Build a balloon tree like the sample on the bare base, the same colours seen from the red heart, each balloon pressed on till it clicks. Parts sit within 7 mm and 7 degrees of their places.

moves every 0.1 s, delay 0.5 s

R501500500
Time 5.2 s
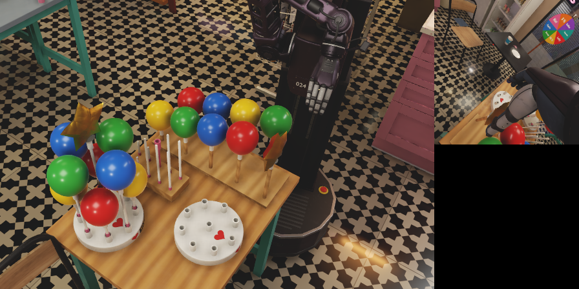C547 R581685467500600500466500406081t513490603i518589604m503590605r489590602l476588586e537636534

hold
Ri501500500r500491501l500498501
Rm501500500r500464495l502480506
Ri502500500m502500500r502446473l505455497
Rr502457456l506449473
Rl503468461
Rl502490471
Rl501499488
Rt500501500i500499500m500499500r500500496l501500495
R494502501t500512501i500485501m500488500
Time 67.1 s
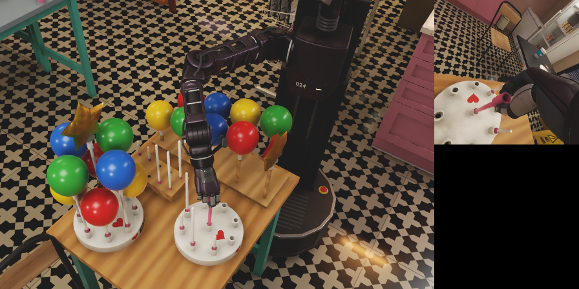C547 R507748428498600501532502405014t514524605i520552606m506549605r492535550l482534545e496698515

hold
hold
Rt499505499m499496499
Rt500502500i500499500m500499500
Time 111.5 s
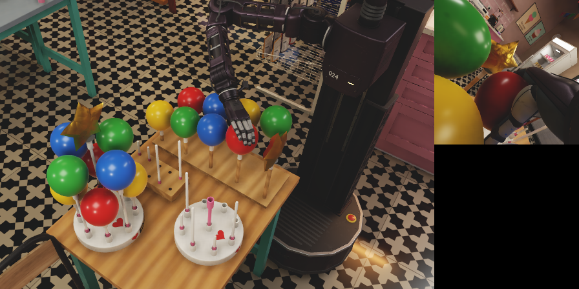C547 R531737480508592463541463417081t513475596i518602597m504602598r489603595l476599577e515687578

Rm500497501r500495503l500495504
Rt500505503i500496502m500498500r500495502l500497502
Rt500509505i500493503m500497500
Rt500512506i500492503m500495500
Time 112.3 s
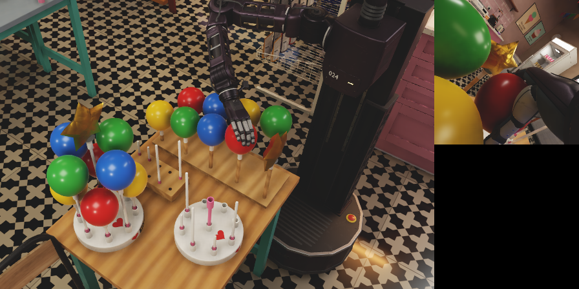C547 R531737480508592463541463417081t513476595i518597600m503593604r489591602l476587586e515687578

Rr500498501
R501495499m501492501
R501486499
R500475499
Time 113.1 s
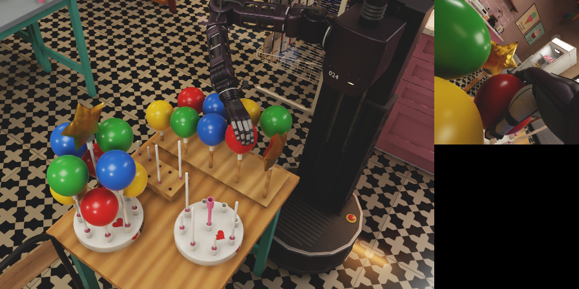C547 R531736480509592463541462417081t513486601i518591603m503588605r489587603l476585587e515687579

R462483472500505500500
R461486466501509501500
R463488462501512501500e496491466
R468489458501514501500
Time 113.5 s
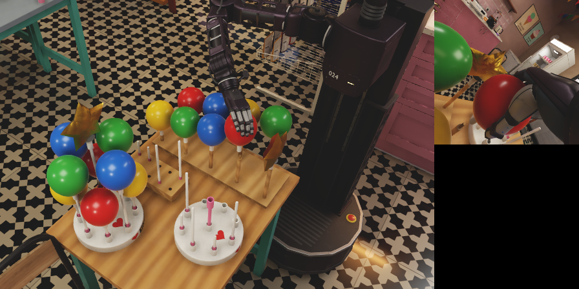C547 R529724479508592463541463417081t513486601i518590603m503587606r489586603l476585587e515684579

R473489453501515501500
R482490449501515501500
R491492446501515502500e506482450
R499494444501515502500e511478448
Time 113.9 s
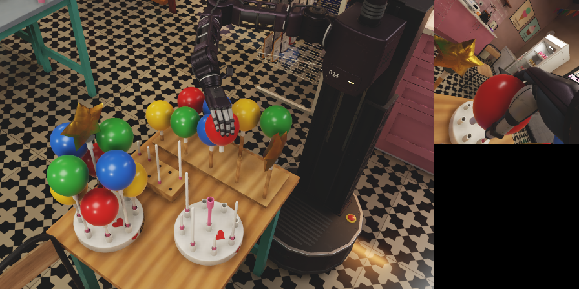C547 R513717469506593463535463414081t513487601i518590603m503587606r489586603l476585587e513681569

R507497444501515502500e516477445
R515503446501514501500e522478446
R521509449501514501500e528479444
R524517454500514501500e530487448
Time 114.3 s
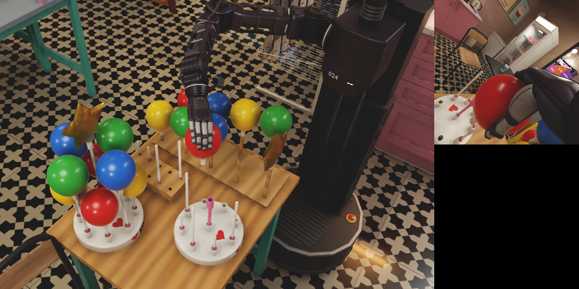C547 R501713454500593464520465409081t513487601i518590603m503587606r489586603l476585587e511677552

R526527460500513501500e527504454
R524536469500509501500e518525465
R518542479
R512541488
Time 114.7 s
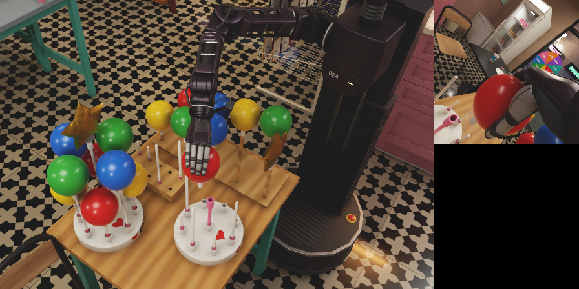C547 R501712429491594468499467405081t513487601i518590603m503587606r489586603l476585587e517668529

R507534495
R504523498
R502511500
hold
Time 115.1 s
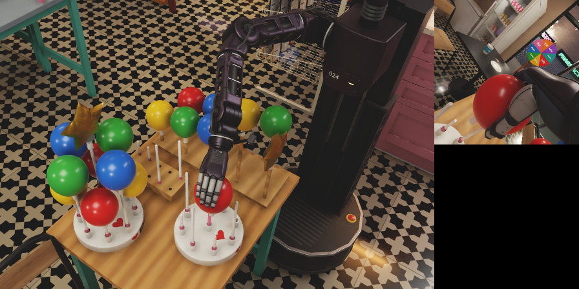C547 R510722412485594471483468407081t513487601i518590603m503587606r489586603l476585587e526669510

Rt498505501m500492502
R502499500
hold
hold
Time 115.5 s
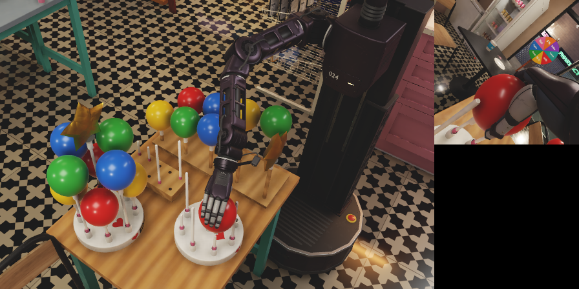C547 R512736408485594471482468407081t513486601i518591603m503587605r489586603l476585587e529680506

R502498500500501500500
hold
hold
Rt498506502i499491503m501490501
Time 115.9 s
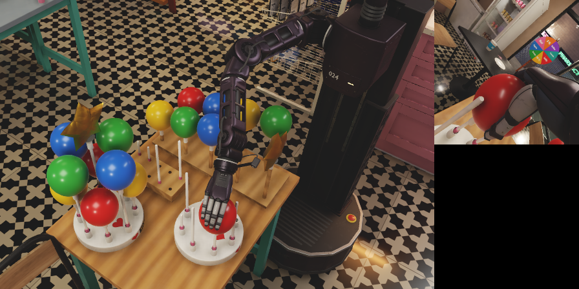C547 R512737408485594471482468407081t513485601i518592602m503589606r489587603l476585587e529681506

hold
hold
R502500501499500501500
R502502500497500501500
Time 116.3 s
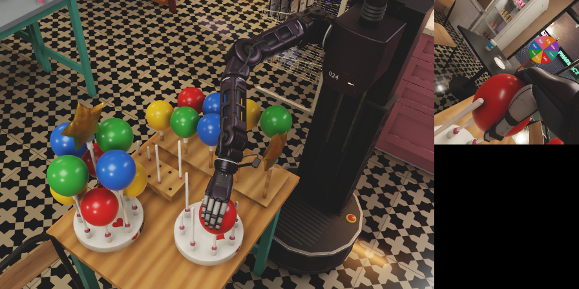C547 R512737408485594471481468407081t513483600i518593602m503589606r489587603l476585587e529680505

R500504499
R498505498499500501500r501498501
R499504497
R500505497
R500505499
R501505501
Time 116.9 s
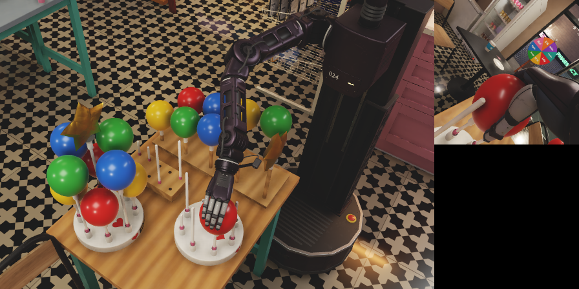C547 R513737408484594469482466408081t513483600i518593602m503589606r489587603l476585587e528682506

hold
hold
R502500500
hold
